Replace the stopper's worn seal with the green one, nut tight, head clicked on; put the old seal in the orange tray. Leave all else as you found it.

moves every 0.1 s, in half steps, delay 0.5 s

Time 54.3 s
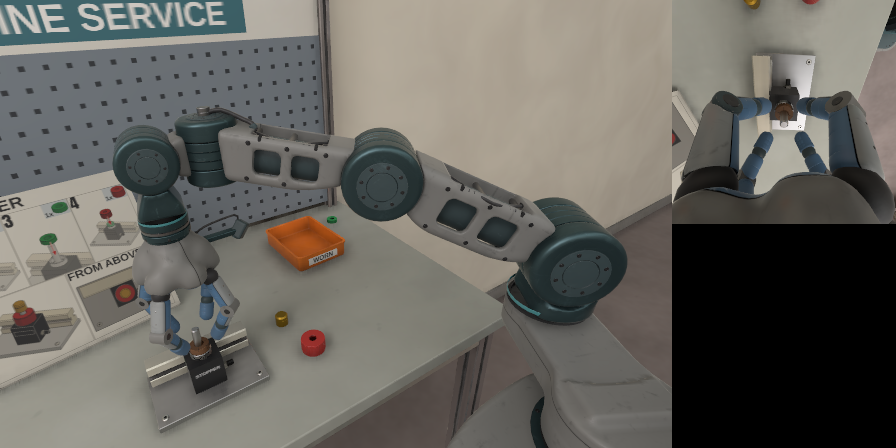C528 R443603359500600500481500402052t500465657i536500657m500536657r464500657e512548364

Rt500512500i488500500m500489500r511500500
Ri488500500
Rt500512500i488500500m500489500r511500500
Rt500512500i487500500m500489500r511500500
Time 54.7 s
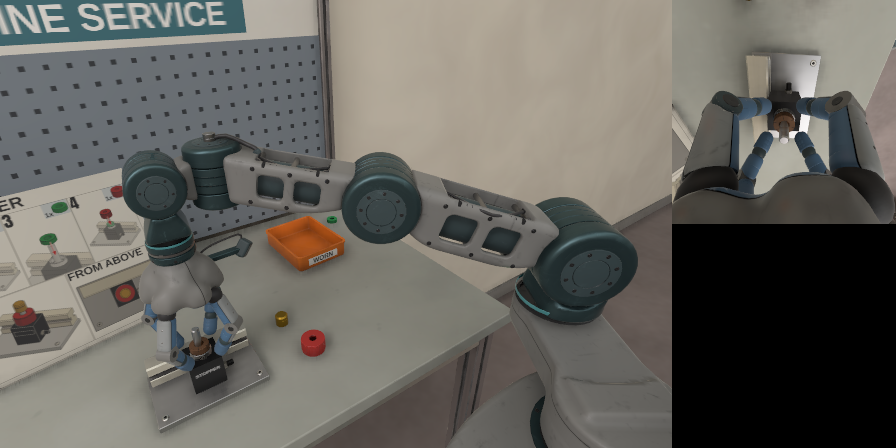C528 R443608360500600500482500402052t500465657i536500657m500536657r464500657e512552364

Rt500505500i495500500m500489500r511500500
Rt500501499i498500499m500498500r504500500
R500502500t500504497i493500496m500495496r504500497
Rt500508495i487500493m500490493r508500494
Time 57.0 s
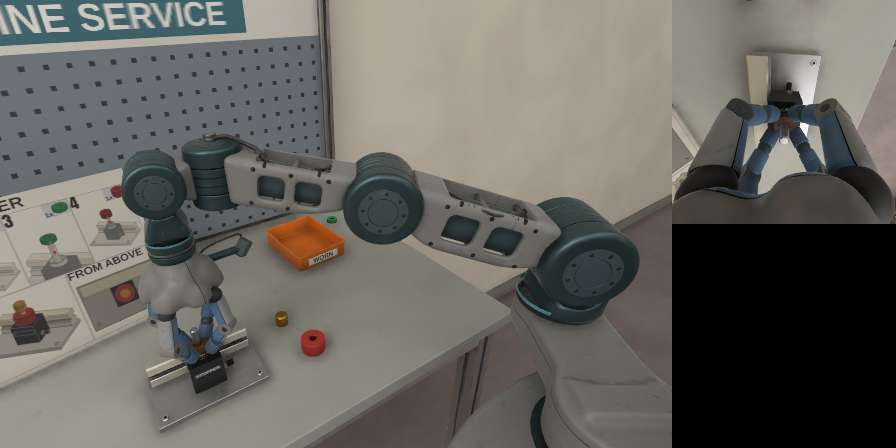C528 R443608360500600500482500402024t500480657i521500657m500523657r478500657e512552364

R502458500
R502444502t500509496r511499495
R503442504
R514448514502500500500t500508496i488499494m501490495r509499495
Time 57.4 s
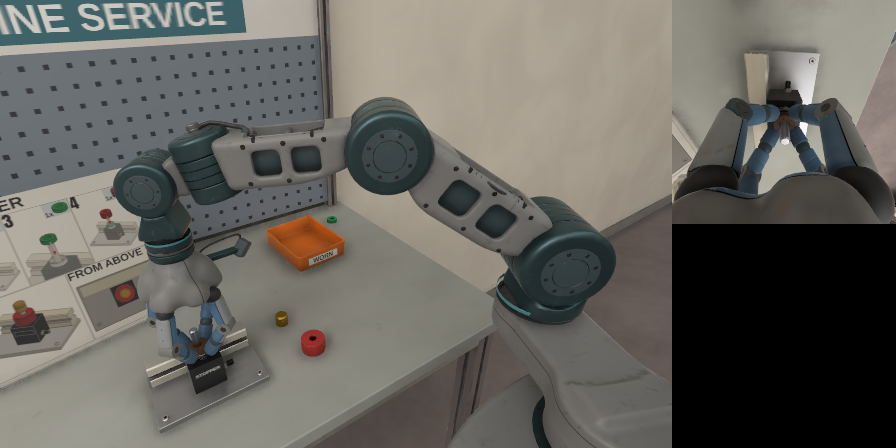C528 R442608360500600499482499402024t500479657i521500657m500522657r479500656e513526359

R530462532506500503500t500507497i489499495m501491496r508499496
R551482555509500505500t500506498i490499496m501493497r506499497
R568498569511500508500i490499496m501493497
R575504576513500508500i490499496m501493497
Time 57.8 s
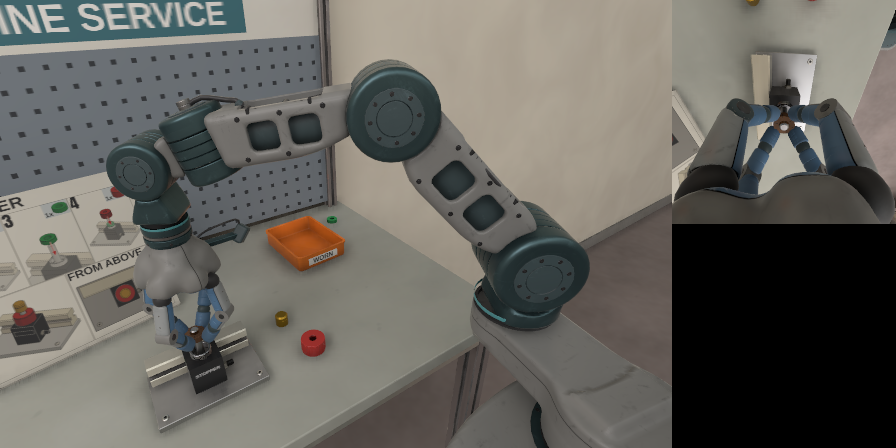C528 R443598360500600500482500402023t500479657i521500657m500522657r478500657e514522358

R575504576513500508500t500507497i489499495m501492497r507499497
R573504576513500508500t500508496i488499494m501490496r509499496
R572504578513500508500t500509496i487499494m501489495r510499496
R570504580515500510500i487499494m501489495r510499496
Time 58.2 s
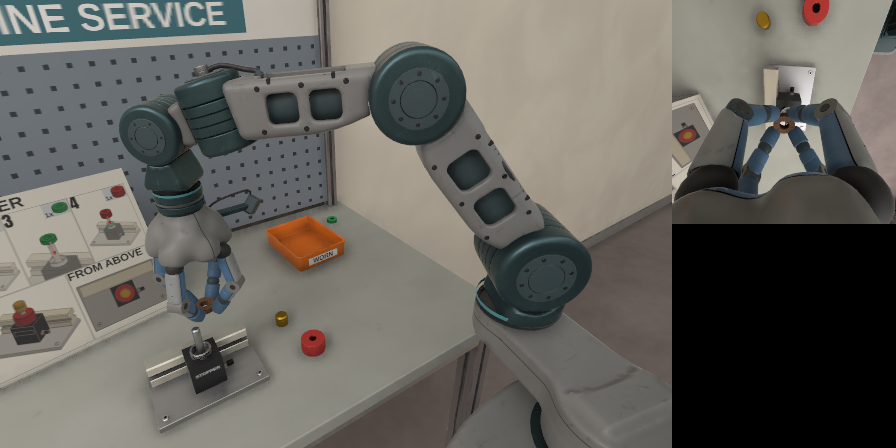C528 R450592368497600505482504402024t500479657i521500657m500522657r478500656e526517360

R566506581515500510500i487499494m501489495r510499496
R559510586513502508500i487499494m501489495r510499496
R551514591513502508500
R540516596515500510500i487499493m501489495r510499495
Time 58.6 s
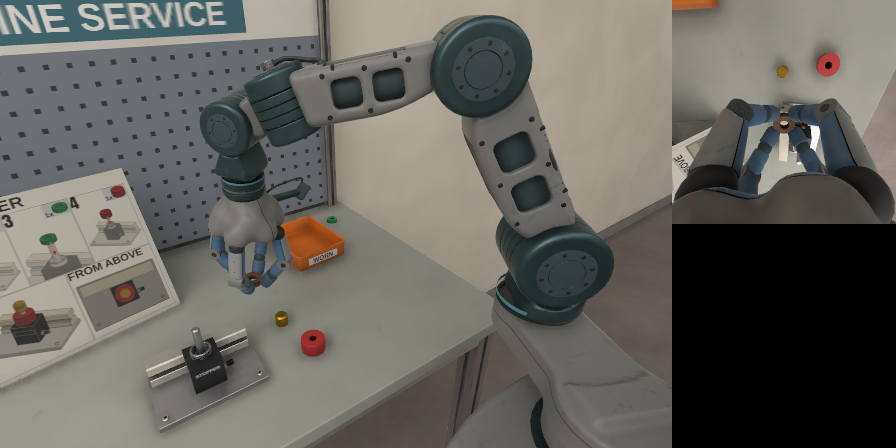C528 R466593385490599514481512402023t500480657i521500657m500522657r478500656e542512363

R529518599517500510500t500509496i486499493m501488495r511499495
R519520601517500510500i486499493m501488495r511499495
R509524600515500510500i486499494m501488495r511499496e500522532
R499526601515500510500i486499493m501488494r510499495
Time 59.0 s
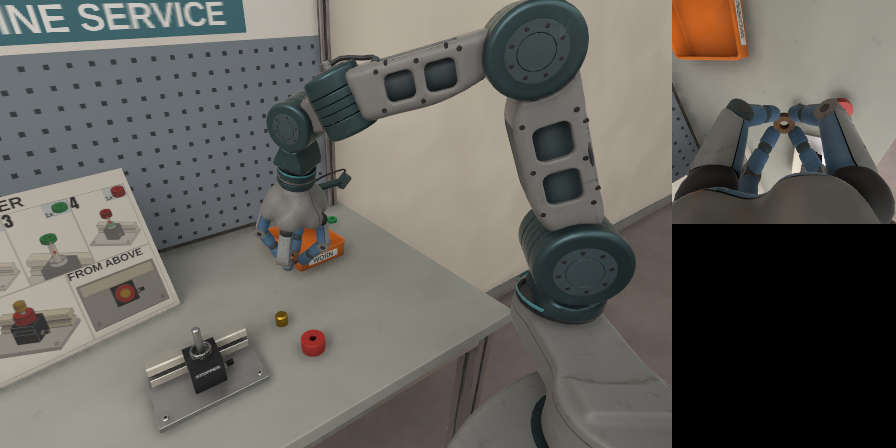C528 R479595404484596523480520404023t500480657i521500657m500522657r478500656e554510366

R491526600517500512500i486499493m501488494r511499495
R479528600517500512500i486499493m501488495r511499495
R474528593515500510500i486498493m501489495r510498495
R471526585513500510500i486498493m501489495r510498495
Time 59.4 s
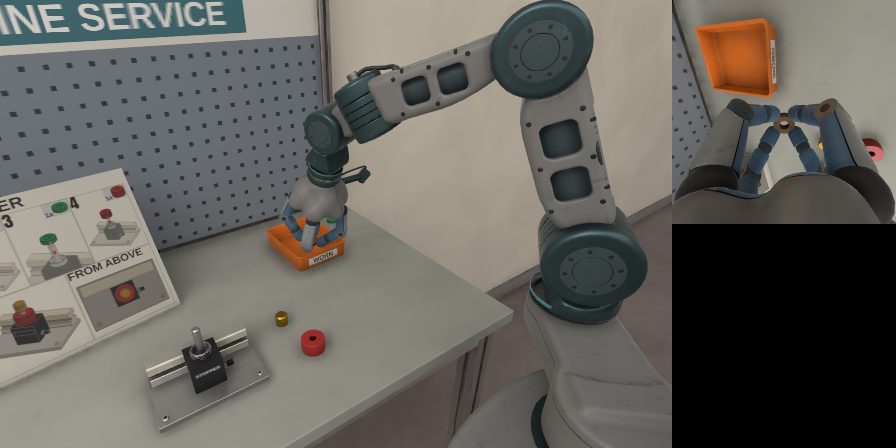C528 R484599425477591534478529407023t500480657i521500657m500522657r478500656e556512371

R471522569511500508500i486498493m501488495r510498495
R478514546507500505500i486498493m501488495r511498495
R487508524505500505500i486498494m501489495r510498496
R493502509i486498494m501488495r510498496
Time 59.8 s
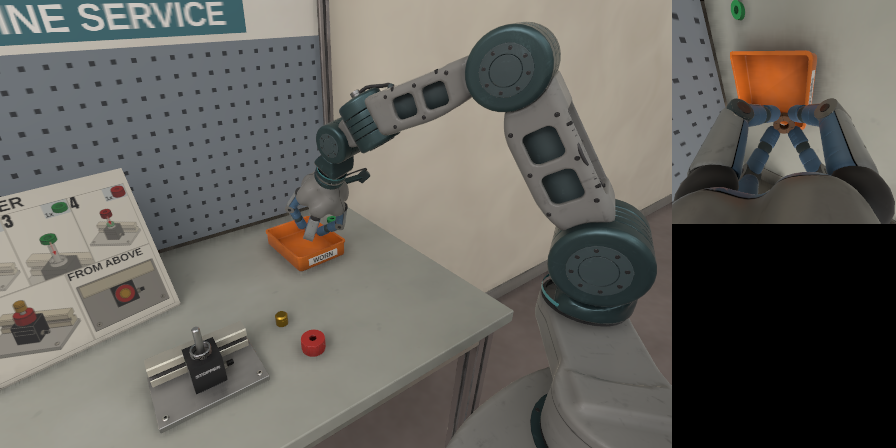C528 R481605447471585543476537410023t500480657i521500657m500522657r478500656e551518381

Rt500507497i488498495m501491496r508498497
R498500500i488498494m501491496r508498496
Rt500508496i488498494m501491496r509498496
Ri488498494m501491496r509498496
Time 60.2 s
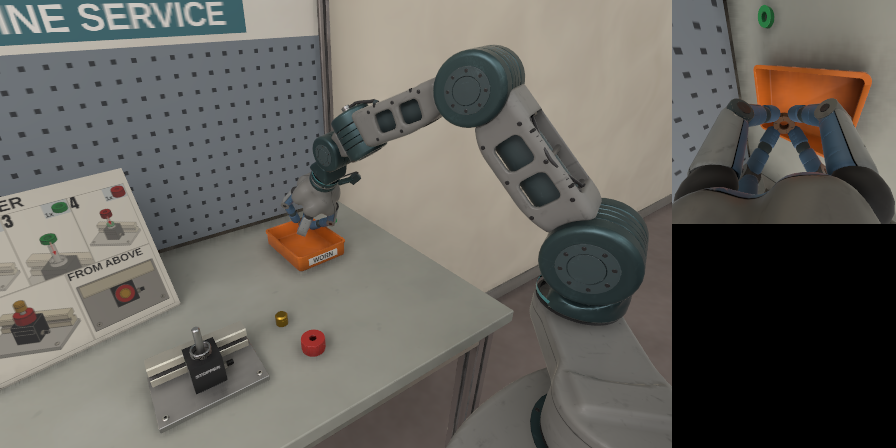C528 R477608460467581548474541413023t500480657i521500657m500522657r478500656e546523386

Ri488498494m501491496r508498496
R500512498i488498494m501491496r508498496
R500524498t500508497i488498494m501491496r508498496
R500536498i488498495m501491496r508498497
R500540500i488498495m501491496r508498497
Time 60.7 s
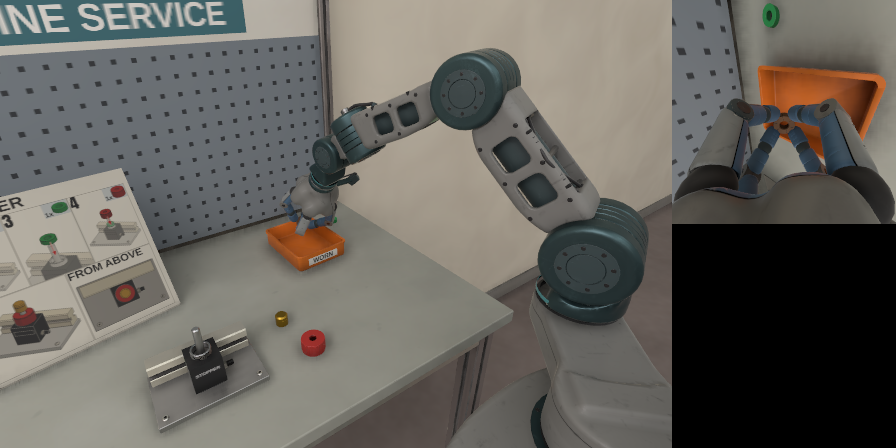C528 R476609460466580549474542413023t500480657i521500657m500522657r478500656e546523386

R500538500i488498495m501491496r508498497
R500534498i488498494m501491496r508498496
R500524498i488498494m501491496r508498496
R500516498i488498494m501491496r508498496
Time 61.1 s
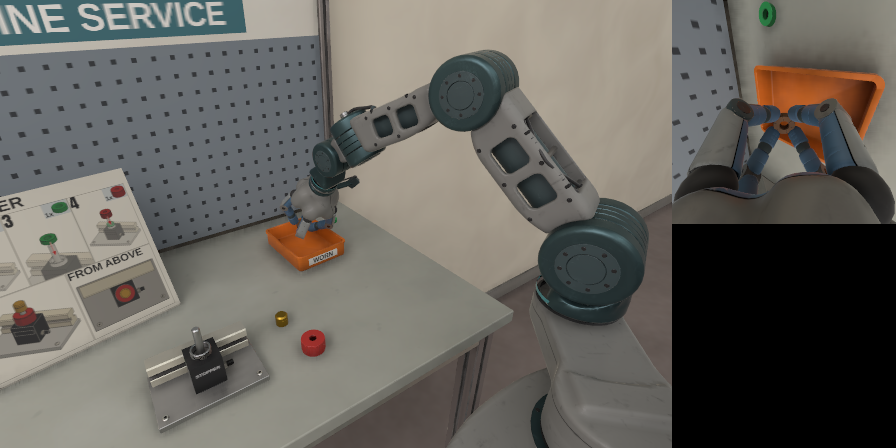C528 R476612460466580549474542413023t500480657i521500657m500522657r478500656e545525387

R500506500i488498494m501491496r508498497
Ri488498494m501491496r508498497
Ri488498494m501491496r508498497
Ri488498494m501491496r509498496
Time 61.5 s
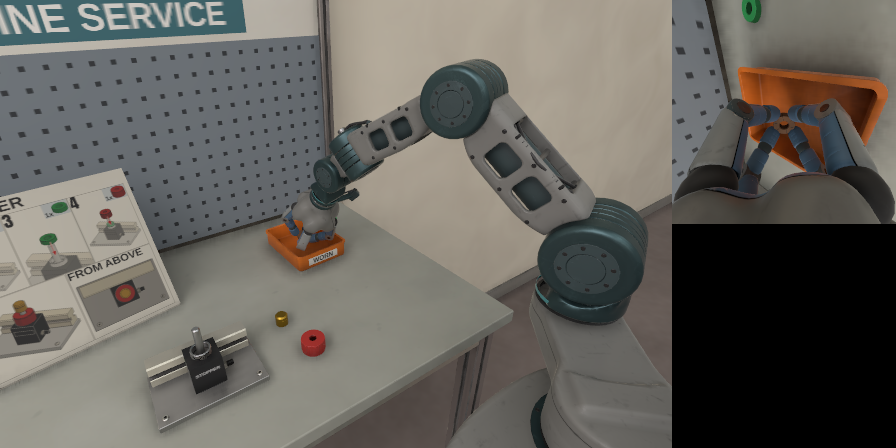C528 R476620460466580549474542413023t500480657i521500657m500522657r478500656e543528389

Rt500507497i490498495m501492497r507498497
R500498500t500503499i496499498m500497499r503499499
R500496500t500499500i501500500m500501500r499500500
R500492500t500497500i503500500m500503500r497500500
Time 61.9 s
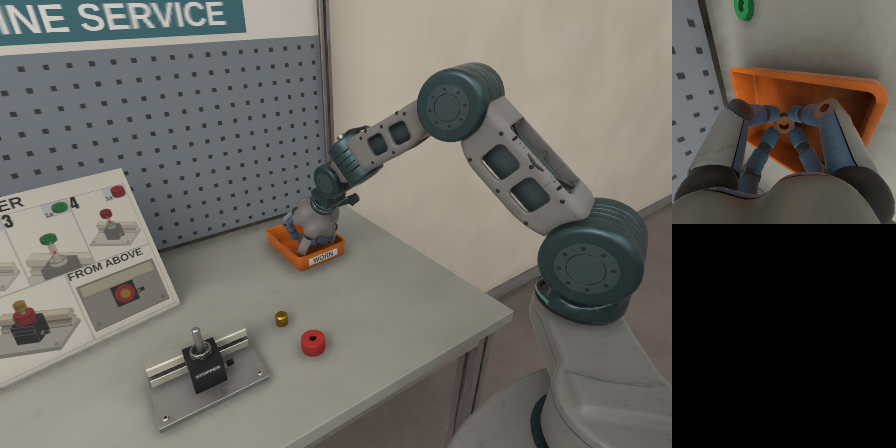C528 R476621460466580549474542413023t500480657i521500657m500522657r478500656e542528389

R500490500t500495500i504500500m500505500r495500500
R500478500t500488500i511500500m500511500r489500500
R500462502t500490500i509500500m500508500r492500501
R503446506t500494500m500505500
R506440515498504500500
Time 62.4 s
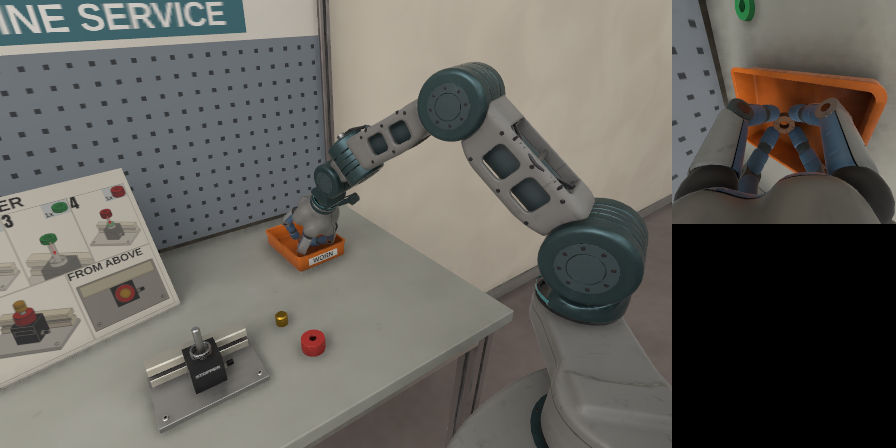C528 R476620460466580549474542413027t500478658i523500658m500524657r477500657e543528389

R509454527495514505500
R511476538492524511500
R516490548490530515500
R519496557488534515500
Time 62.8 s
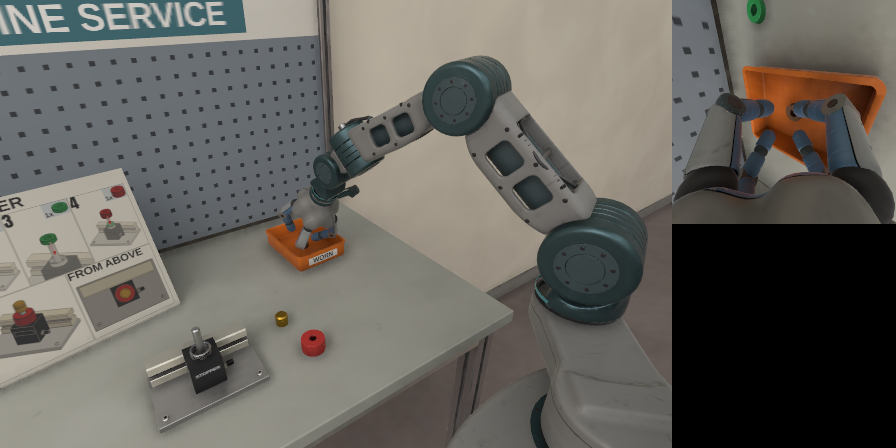C528 R476613460466580549474542413046t500467658i532500657m500532657r468500657e545525387

R520500561488534515500e500526530
R520500561490534515500
R522498561492534517500
R520498561492534517500
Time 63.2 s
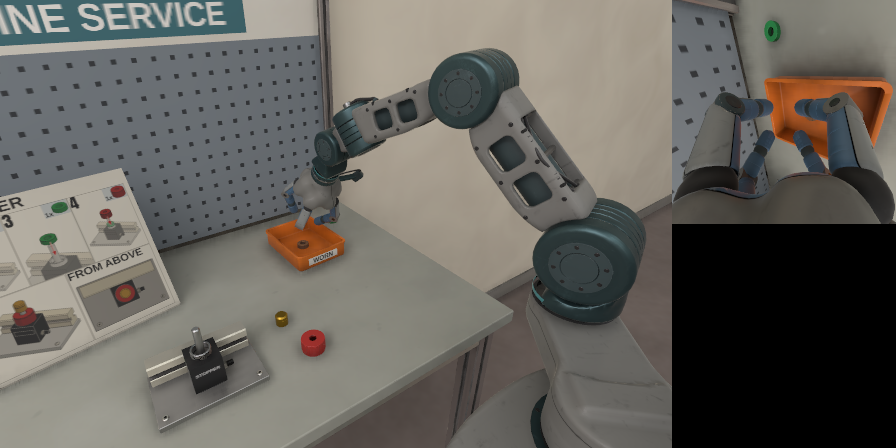C528 R479606468468581550458535416046t500467658i532500657m500532657r468500657e546524389

R520500559490534515500
R521500557490534515500
R518504551490534515500
R516510546490532515500
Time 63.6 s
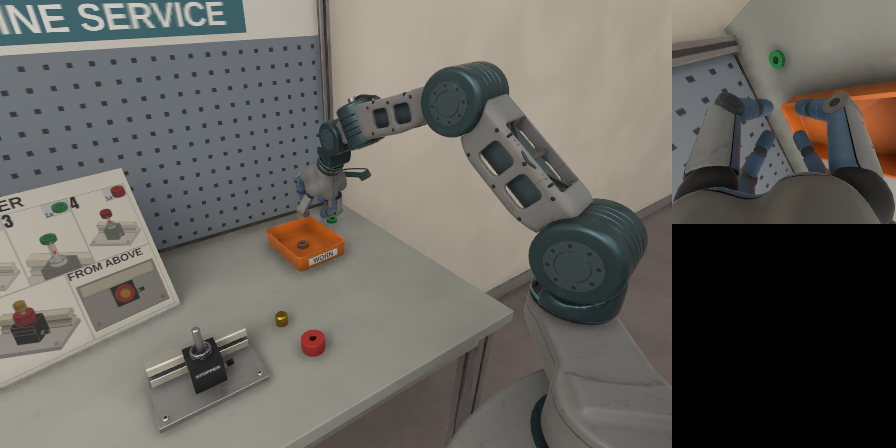C528 R483606481472582551435522428046t500467658i532500657m500532657r468500657e545529396

R514520544492526513500
R515532542495520509500
R510538532497512506500
R504540517
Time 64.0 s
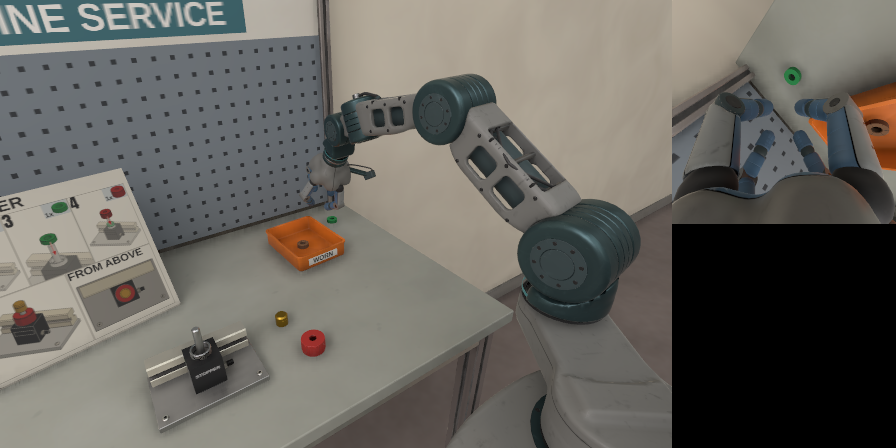C528 R487606493476583551417509445046t500467658i532500657m500532657r468500657e543535403

R503526504
R502510500
hold
hold
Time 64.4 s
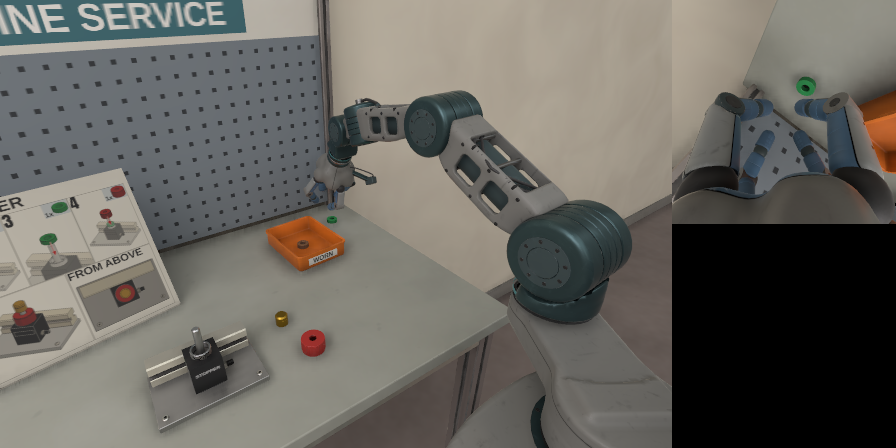C528 R490613501477584550409500458046t500467658i532500657m500532657r468500657e541542409

hold
R500502500
R498508502
R498510502500502500500
R498510502
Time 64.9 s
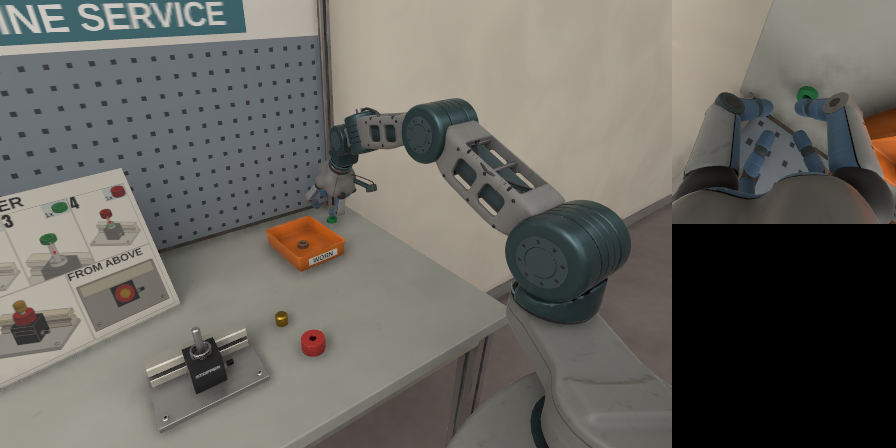C528 R490616502477583550409500459046t500467658i532500657m500532657r468500657e541544410

R498510500
R500512500
R500512498
R500500500
hold
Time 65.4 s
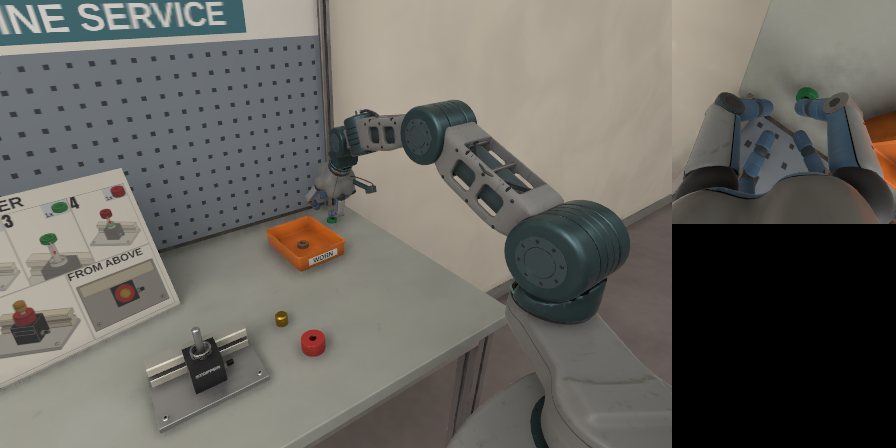C528 R490617503478583550409500459046t500467658i532500657m500532657r468500657e540545410

Ri504500501
hold
hold
Ri502500501
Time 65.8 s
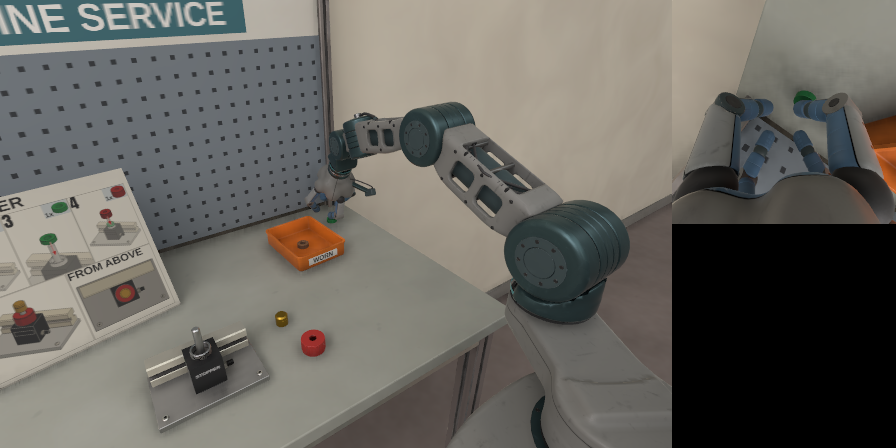C528 R490619502478583550409500459046t500467658i529500656m500532657r468500657e540545410

hold
R507500491i503500501
R516502482
R524500473i503500501
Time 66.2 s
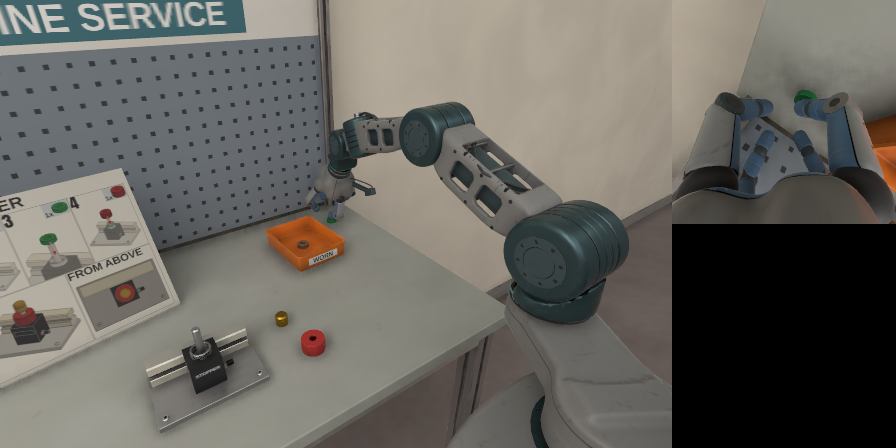C528 R490619503478583550409500459046t500467658i532500657m500532657r468500657e540545410

R528500467i502500501
R531500464
R533500462
R533502464
R531502464
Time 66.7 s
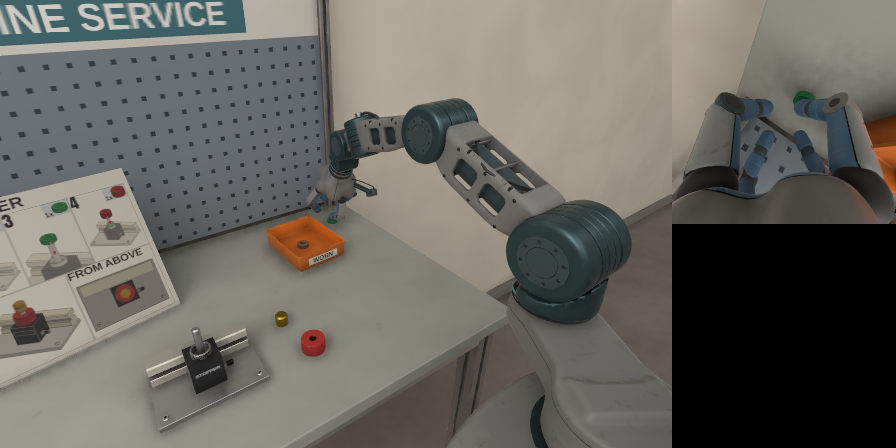C528 R492619500478583551409500459046t500467658i532500657m500532657r468500657e543541408

R531502464
R531500462
R533500464
R533502464
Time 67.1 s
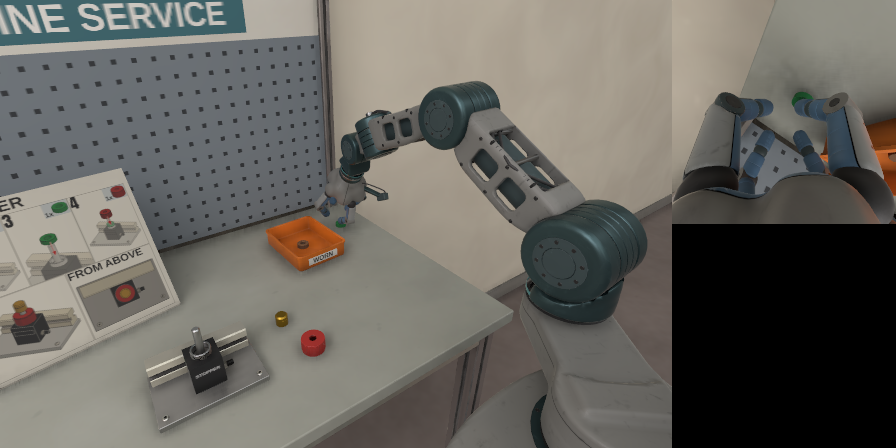C528 R499619492478583551409500459046t500467658i532500658m500532657r468500657e549534404

R528502467
R524502471498498500500
R516502482
hold
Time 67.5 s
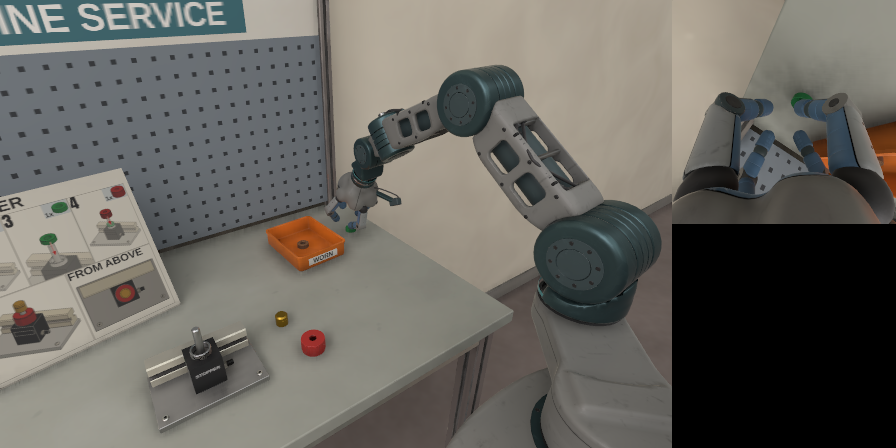C528 R506619485478583551409500459046t500467658i532500657m500532657r468500657e555528399

Ri504500501
hold
R500500500
R500490498i505500501
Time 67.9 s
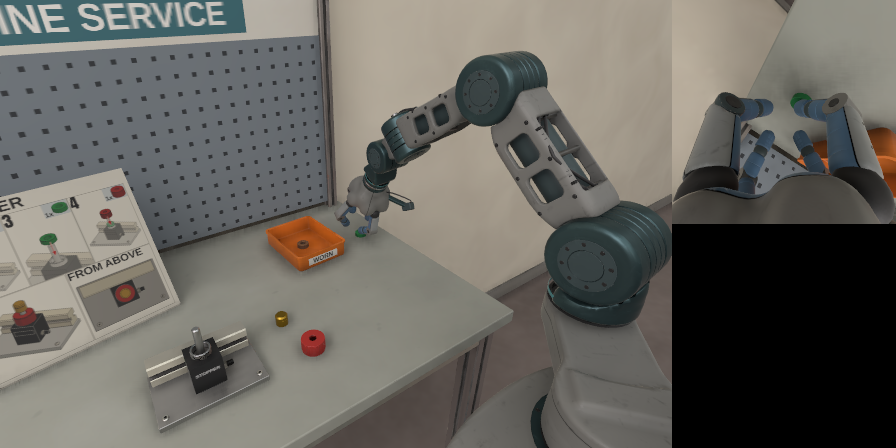C528 R511619478477583550409500459046t500467658i531500657m500532657r468500657e559524395

R501472496
R503466494492500497500i501500500
R505478491479500491500i498500500
R505496491470500486500
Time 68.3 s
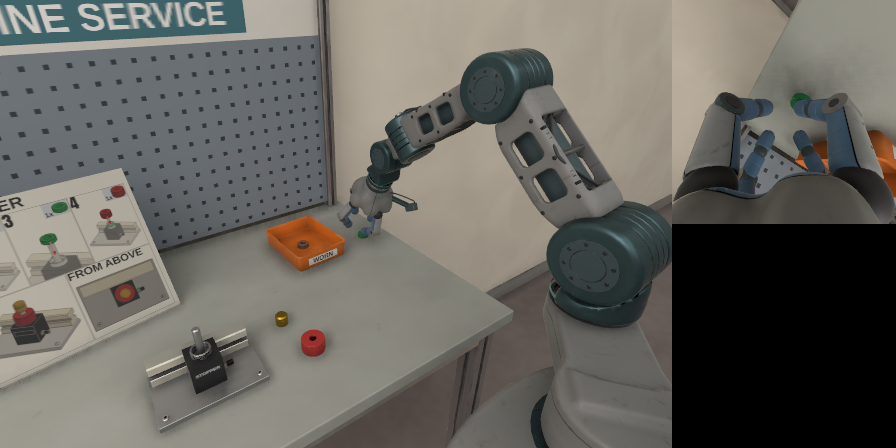C528 R512619478477584550409500459046t500467658i531500657m500532657r468500657e560524395

R505510493466500485500
R503516494464500485500
R502518500464500483500
R498518502466500483500
